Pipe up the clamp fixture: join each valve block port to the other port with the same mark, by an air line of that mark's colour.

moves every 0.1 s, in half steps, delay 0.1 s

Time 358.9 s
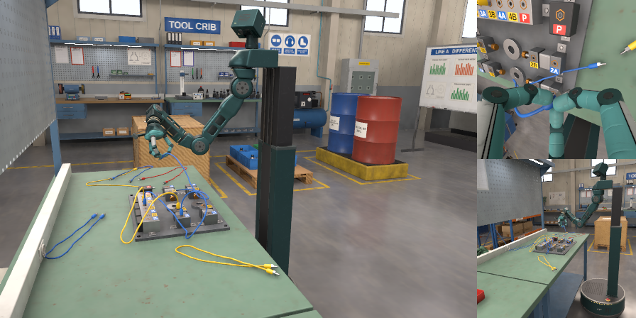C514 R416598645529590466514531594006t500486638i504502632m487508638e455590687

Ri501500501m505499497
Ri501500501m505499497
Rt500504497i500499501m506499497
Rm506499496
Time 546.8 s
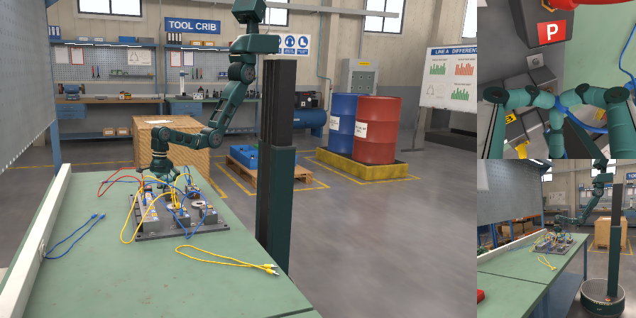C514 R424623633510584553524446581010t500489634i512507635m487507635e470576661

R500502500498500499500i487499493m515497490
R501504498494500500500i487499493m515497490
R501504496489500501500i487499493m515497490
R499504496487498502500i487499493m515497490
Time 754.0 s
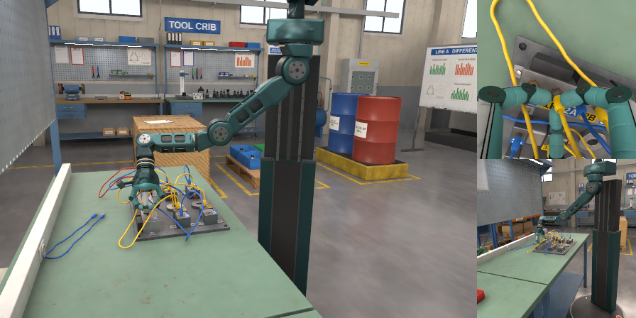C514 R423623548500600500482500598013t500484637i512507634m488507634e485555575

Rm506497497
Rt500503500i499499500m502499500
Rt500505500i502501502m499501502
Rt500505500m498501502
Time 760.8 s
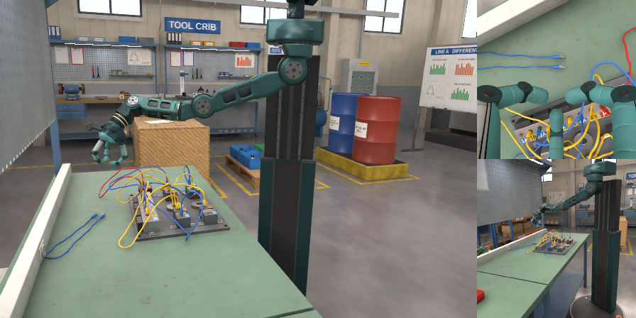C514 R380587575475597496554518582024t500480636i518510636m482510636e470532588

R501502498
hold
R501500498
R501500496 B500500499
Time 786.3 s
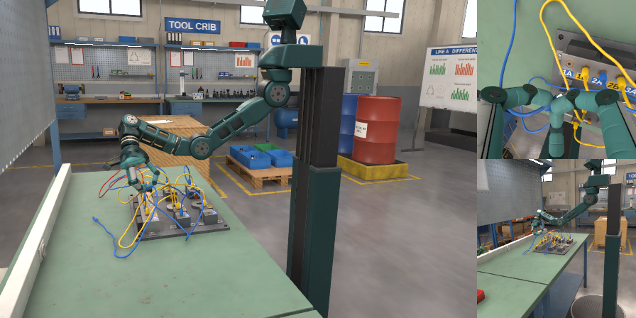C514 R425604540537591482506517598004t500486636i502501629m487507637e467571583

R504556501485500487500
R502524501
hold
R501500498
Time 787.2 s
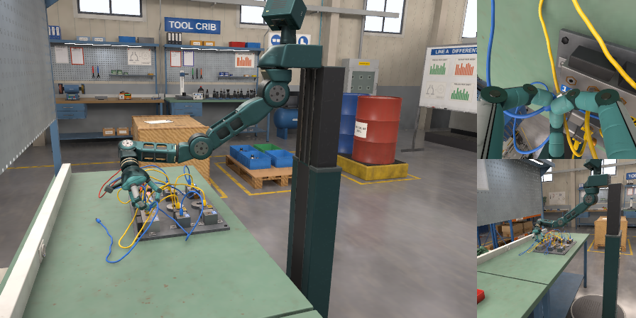C514 R427617540547584473507527596004t500486636i502501629m487507637e466570586

hold
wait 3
R505516497495498503500
R511530493490498505500
R510526495t500508495i499499501m512493491
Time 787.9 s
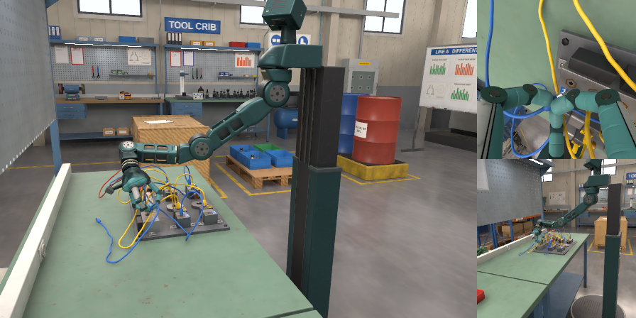C514 R428619539546584471506529595004t500486636i502501629m487507637e466571586

R503516499
R500510500
R500506500
R500504500t500508495i501501502m511494492
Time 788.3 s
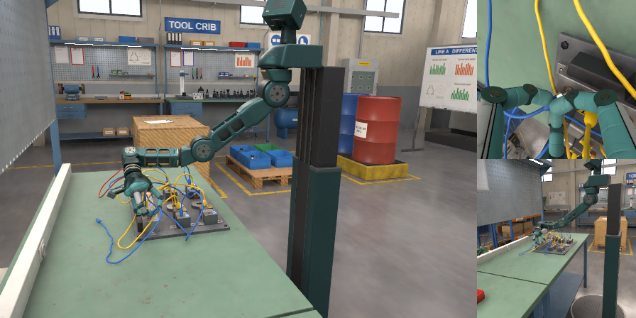C514 R429623539546584470506531595003t500486637i500500629m488507637e468573586

Rt500507496i502501503m510494493
Rm509495494
Rt500506496i503502504
Rt500506497i504502505m508496495
R496502501501498503500t500505497i505503505m507496496
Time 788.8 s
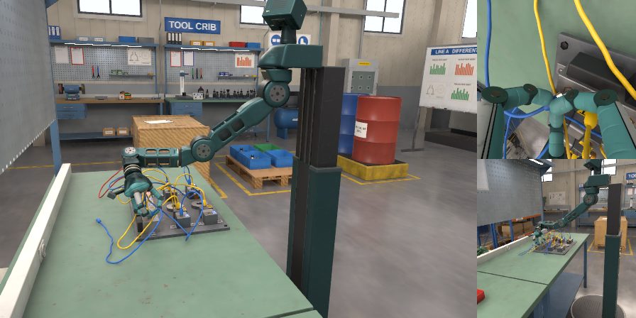C514 R429623539546584470506531595003t500486637i501500629m488507638e468573586

R493500502m506496496
R492500504503500505500t500504498i505503505
R492502506504502506500m505497497
R492502506504502506500
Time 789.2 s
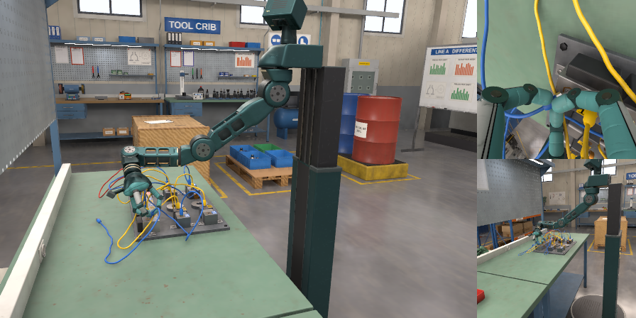C514 R428623539544585471504530595005t500486638i503502632m488507638e468573586

R492500506504500508500t500504498i503502503m505497497
R492500506504500508500t500503498m504497497
R492502506503500505500
R492504506503500505500
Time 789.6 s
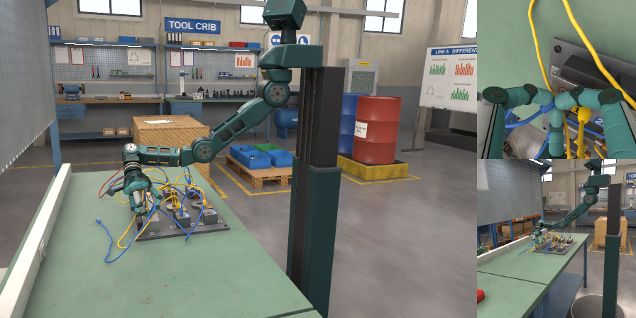C514 R426622540539588473503528596008t500486638i507504635m487507639e469574586

R492502506504500508500
R492502504504500508500
R495504503504500506500
R497504501501502504500t500504498m506497496
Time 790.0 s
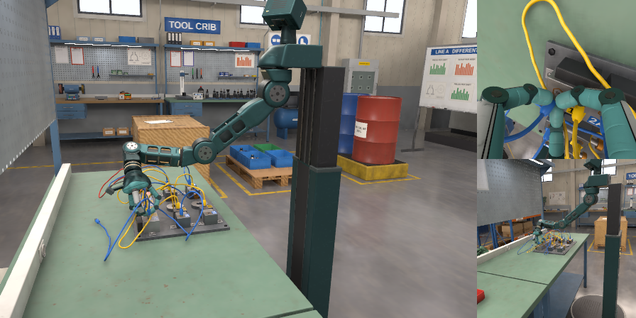C514 R425623541535590475502526597009t500486638i507504635m487508639e469575586

Ri499500500
R499502502497500501500
Rt500504497
hold
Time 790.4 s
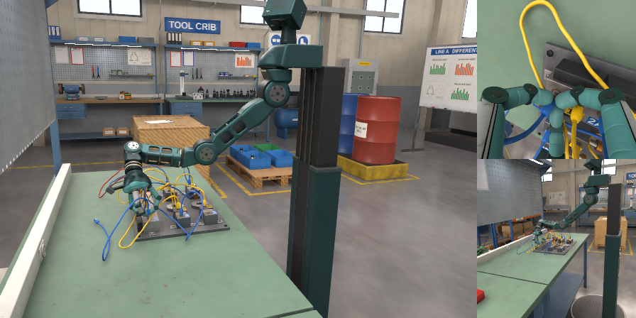C514 R424623541533591475502526597009t500486638i507504635m487508639e470576586

hold
R500502500
R498506499t500504498
R497514501
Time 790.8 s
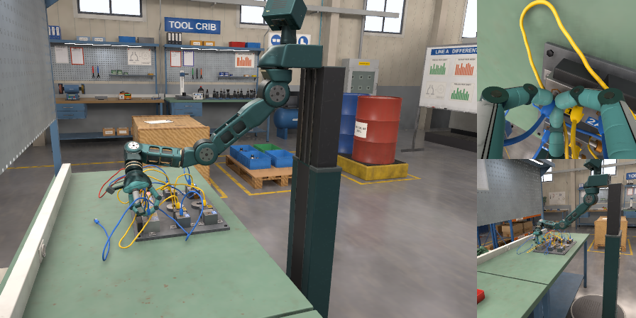C514 R424623541533591475502526596008t500486638i507504635m487508639e470576586

R497514501508500496500
R497510497518500491500t500504497i499500499m507496496
R499506496513500492500t500505497
R503504497500500500500i499499499m507496496
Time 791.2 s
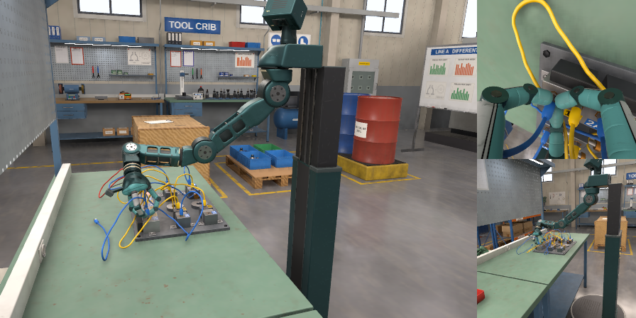C514 R424625541536591480502520598008t500486638i506504635m487508638e468573585

R506504502486500510500i498499499m508495495
R505504504477500513500t500505497
R503506505482500511500
R499506504492500504500
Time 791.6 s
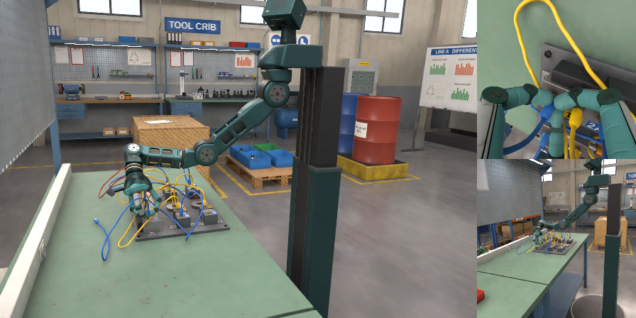C514 R425625541531591473501528596007t500486638i505503634m487507638e471578587

R496506501506500496500i501500500m507496496
R496506499516500489500
R497506497518500489500t500504497i501501501m506496496
R499506497
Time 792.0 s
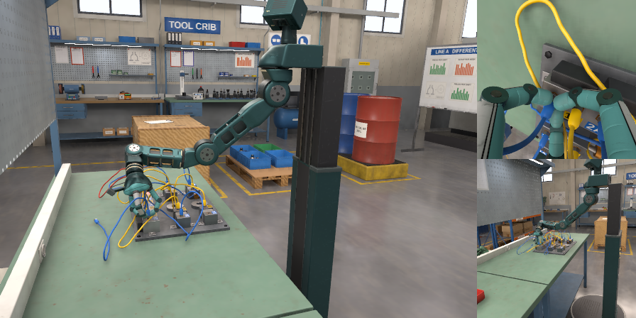C514 R425625541533591475502526597007t500486638i505503634m487507638e470576586

R503506499500500500500
R504506501492500506500t500505498i499500500m508496496
R503506503490500505500t500506497i499499499m508495495
R501506503
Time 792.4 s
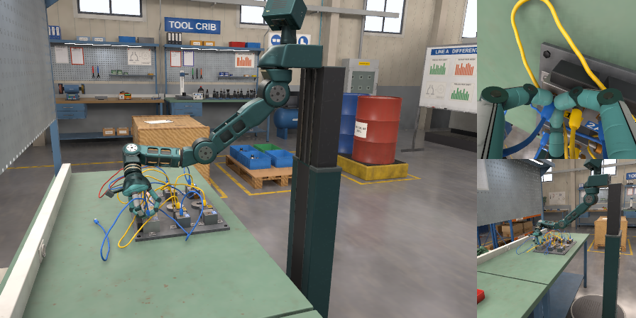C514 R425625541533591477502524597007t500486637i505503634m487508638e470576586

R500504500501500498500
R500500500t500505497
R500498500
Ri501500501m507496496
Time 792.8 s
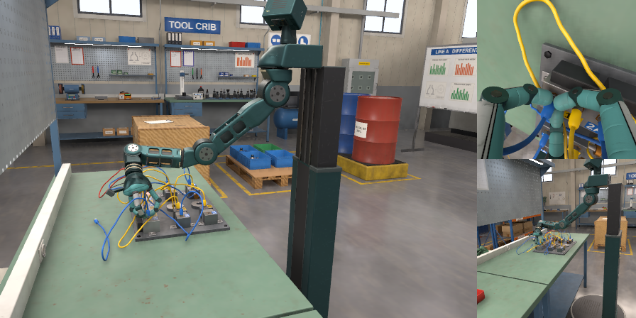C514 R424625541533591475501526597006t500486638i505503633m487507638e470576586

hold
R499498502i501501501m506496496
Rt500504498
Ri502501501m505497497
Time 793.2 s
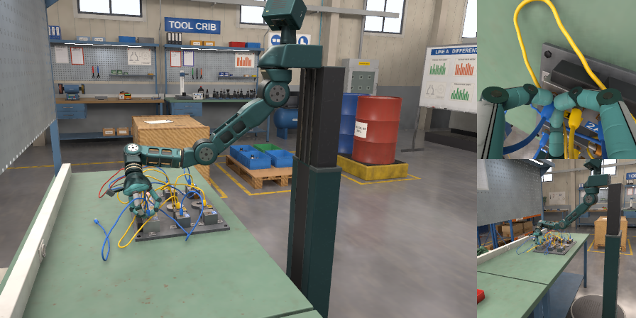C514 R425625541533591475501526597007t500486638i505503634m487507638e470576586

Rt500503498
hold
Rt500502498i503502501m503498497
Rt500500498i506503501m501500497
Rt500498499i507504502m499501498
Ri506503501
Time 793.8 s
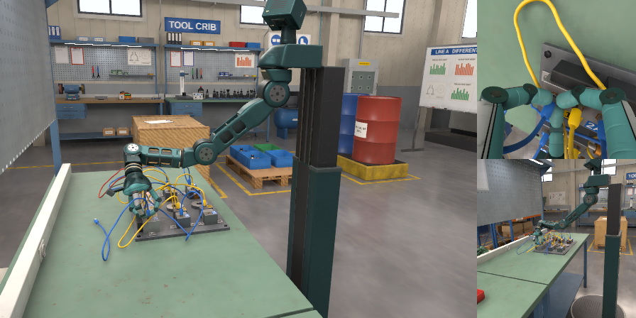C514 R424625541533591475501526597010t500485638i509505635m487508638e470576586

Rt500499499i505503501
R501500498503500503500i504502501m499500499
R503498497510500514500t500500499
R506496496518500523500i502501501
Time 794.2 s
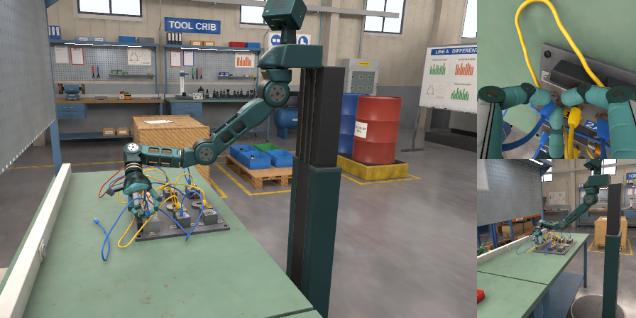C514 R424625541532592476501525597016t500483637i514508636m486508636e471576586

R508492496522502528500i499500500
R508492496524502529500
R508492496522502528500
R508494496521502526500m500500501
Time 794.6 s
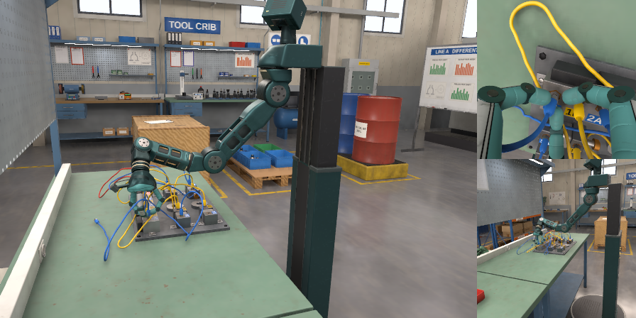C514 R425624541513599491499510600017t500483636i515509636m486508636e479584583

R505496497512500515500
hold
R500500500500500500500
hold
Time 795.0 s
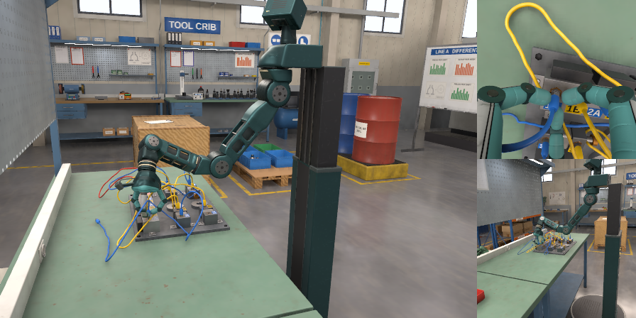C514 R426623541500600500499500600017t500483636i514508636m486508636e483587581

R500500500
Rt500503500i497498500m503498500
Rt500505500i496498500m504498500
Rt500502500i496498500m504498500
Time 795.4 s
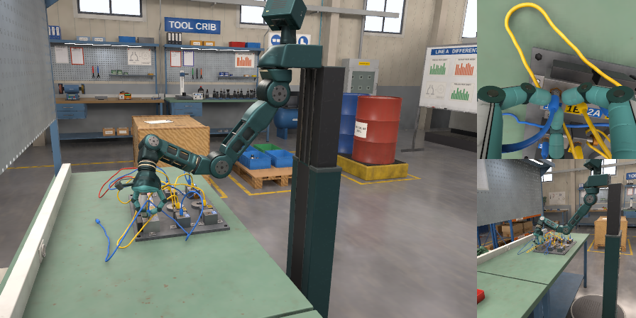C514 R426623541500600500499500600015t500484636i514508636m486508636e483587581

Rt500498500i496497500m500500499
Ri496498500m500500499
Ri496497500
Rt500501499i499500499m501499499
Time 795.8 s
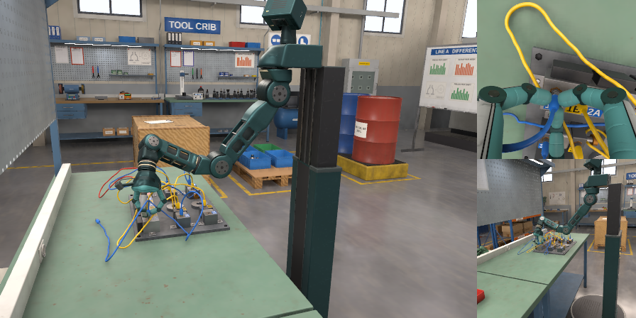C514 R426623541500600500499500600011t500484637i509505637m488507636e483587581

Rt500509495i491495492m511494493
Rt500515490i484491484m518490485
Rt500515490i483490483m518489484
Ri483490484m518490485
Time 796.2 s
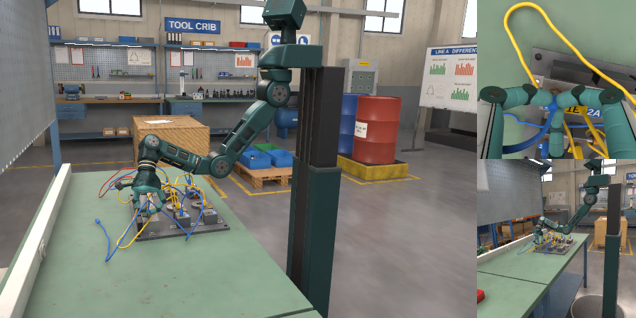C514 R426623541501600500499500600008t500486636i508505636m489506636e483587581

hold
R500500500
R500506500
R500514500
R502518501501500498500t500515489i481489482m519489483
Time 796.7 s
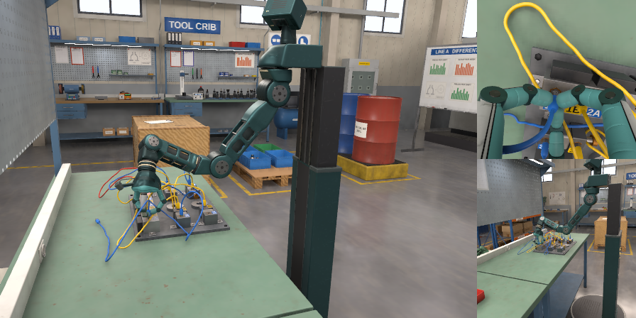C514 R426623541500600500499500600008t500486636i508505636m489506636e484587581

R502524501503500497500t500517488i479488480m521488480
R503528499t500518486i478487477m523487477
R504530499501500496500t500519485i477487476m524486476
R506530500502500494500
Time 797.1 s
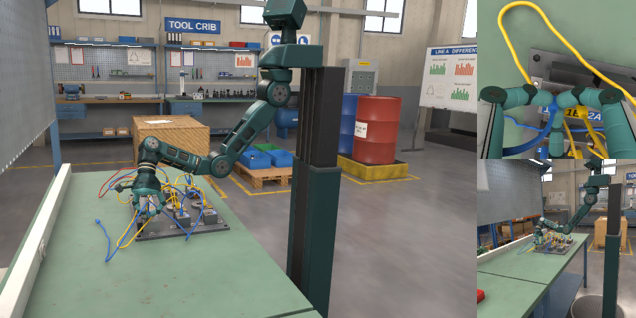C514 R425625541501600500499500600008t500486635i508505635m489507635e484587581

R506534500t500519486m524486477
R506534500
R506530500
R504518499503498499500
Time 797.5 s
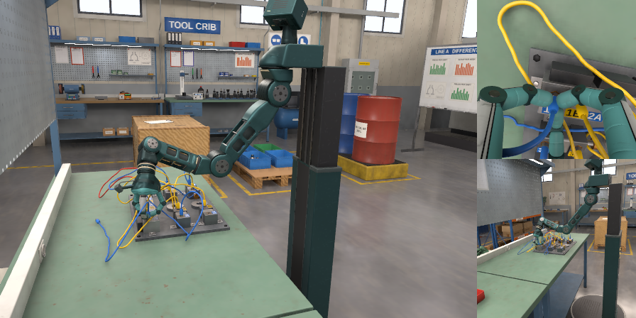C514 R425625541501600500499500600008t500486635i508505635m489507635e483586580

R503508499501498503500
R503506499
R503506499500500500500
hold
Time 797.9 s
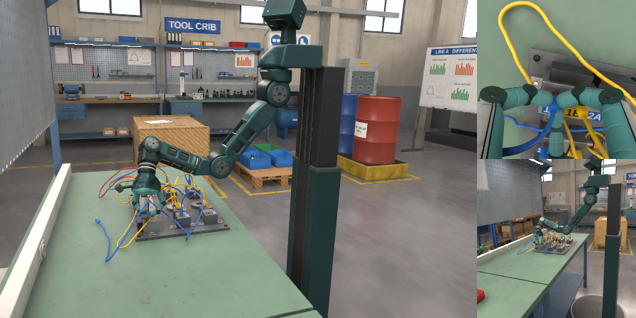C514 R425625541500600500499500600008t500486635i508505636m489506636e484587581

hold
R500500500
hold
hold
hold
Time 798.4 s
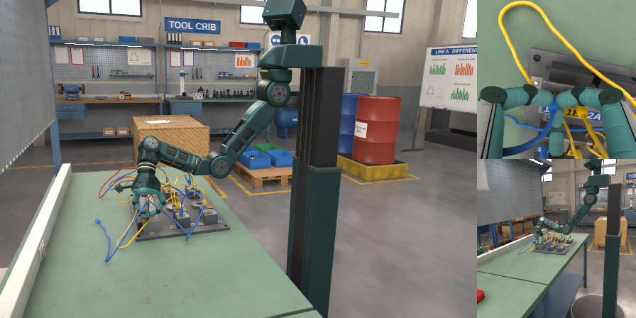C514 R425625541501600500499500600007t500486636i508504636m489506636e484587581

Rt500519485i477486475
Rt500515489i482490482m519489482
Rt500504496i496498494m506496494
Rt500495501i508505500m495503500
Rt500493501i511506500m493504500
Rt500493502i512507502m492505502
Ri506503502m493504502
Rt500499500i501501501
